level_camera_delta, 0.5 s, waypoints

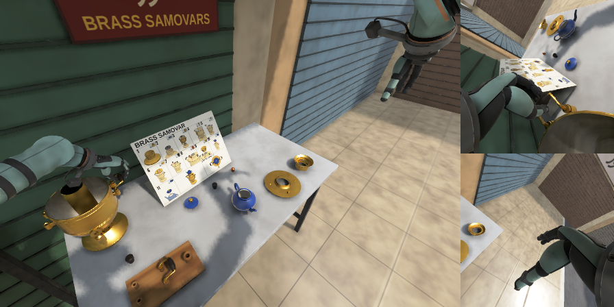R 389 158 430, 0 100 1, 81 -1 59, 81, tips 13 -10 103, 18 89 104, 3 90 105. L -382 473 453, -8 99 14, -75 3 -66, 14, tips 13 -26 104, 20 -52 105, 5 -52 105. Base. Camera 692, 1 63 78, 100 -1 0

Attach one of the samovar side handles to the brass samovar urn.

R500500500 L500503500500500500487t500496499i499503500m500502500
